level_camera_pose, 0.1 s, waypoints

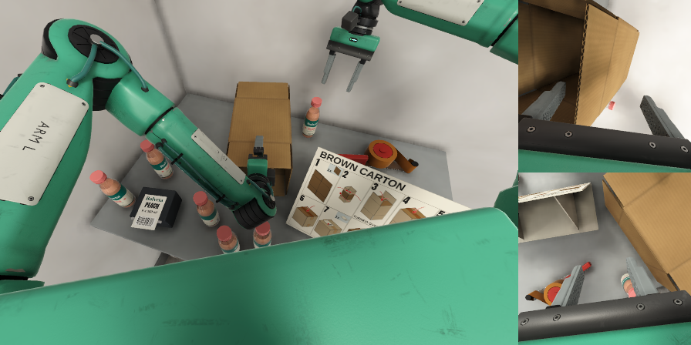R 215 386 526, -17 94 -29, -88 -1 47, 60. L 0 522 372, 5 38 92, 1 -92 38, 107. Base. Head -10 58. Camera 747, 0 85 52, 100 0 0
R554597382483594471412499547060 L500631343505538592501408538107 B500500500 E500500

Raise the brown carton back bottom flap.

R554597381483594471412499548060 L500632346506538592501407538107 E504498
